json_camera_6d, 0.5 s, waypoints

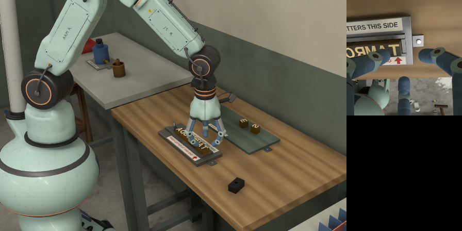R 96 70 1271, 4 85 52, -7 52 -85, 44, tips 0 -30 146, 26 15 147, -26 15 146. Base. Camera 756, -8 -87 -48
{"arm": {"position": [0.096, 0.070, 1.271], "rotation": [0.997, -0.003, -0.079, -0.066, 0.524, -0.849], "gripper": 0.044, "thumb": [0.000, -0.030, 0.146], "index": [0.026, 0.015, 0.147], "middle": [-0.026, 0.015, 0.146]}, "base": [0.000, 0.000, 0.000]}

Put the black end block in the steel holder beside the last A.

{"arm": {"position": [0.169, 0.142, 1.161], "rotation": [0.792, 0.250, -0.557, -0.607, 0.421, -0.674], "gripper": 0.044, "thumb": [0.000, -0.030, 0.146], "index": [0.026, 0.015, 0.146], "middle": [-0.025, 0.015, 0.146]}, "base": [0.000, 0.000, 0.000]}
